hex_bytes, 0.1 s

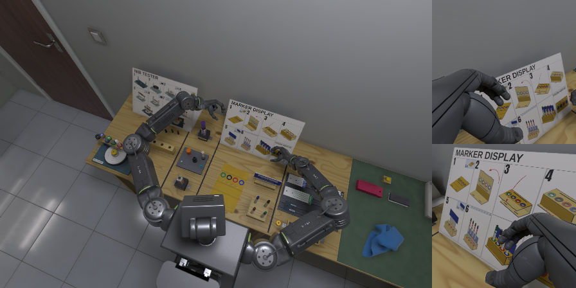R 302 1223 532, -64 77 8, 12 0 99, 40, tips 12 13 105, 20 66 105, 5 66 106, -8 34 55, -18 33 50. L 19 1032 669, 52 76 -38, -58 0 -81, 41, tips 13 -13 105, 20 -66 106, 5 -66 105, -9 -34 55, -18 -32 50. Base. Camera 1382, 0 90 44, 100 0 0

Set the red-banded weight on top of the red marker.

7387D87A67A27FF8724BD8008008008008008008008008008008008008008008008008008008008008007E9800800800800800800800800800800800800800800800800800800
